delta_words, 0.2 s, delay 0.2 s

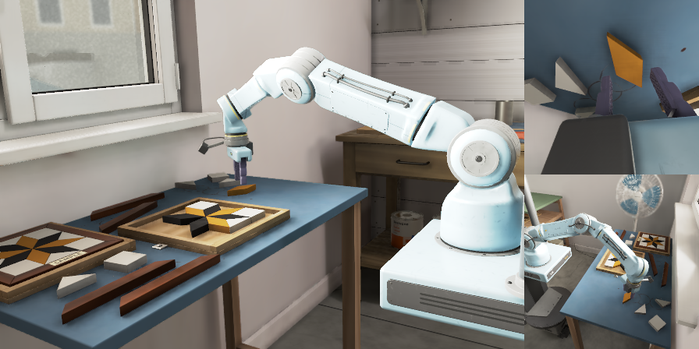R -81 323 1450, 0 100 0, 30 0 -95, 49. Camera 1146, -1 22 98, 100 4 0

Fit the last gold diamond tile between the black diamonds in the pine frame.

R down 5 near 1 tipaway 0
